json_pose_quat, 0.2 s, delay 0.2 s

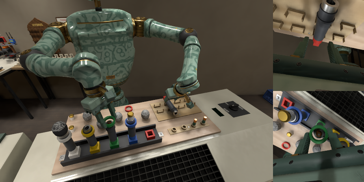R 567 -25 169, 14 14 -98, 71 -71 0, 46. L 409 321 68, -53 0 -85, 0 -100 0, 51. Base. Camera 902 18 523, -80 17 -58, 23 97 -4
{"right": {"position": [0.567, -0.025, 0.169], "rotation": [0.038, -0.919, -0.382, -0.094], "gripper": 0.046}, "left": {"position": [0.409, 0.321, 0.068], "rotation": [0.002, 0.962, 0.001, -0.273], "gripper": 0.051}, "base": [0.000, 0.000, 0.000]}

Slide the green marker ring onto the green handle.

{"right": {"position": [0.568, -0.025, 0.157], "rotation": [0.038, -0.919, -0.382, -0.095], "gripper": 0.036}}
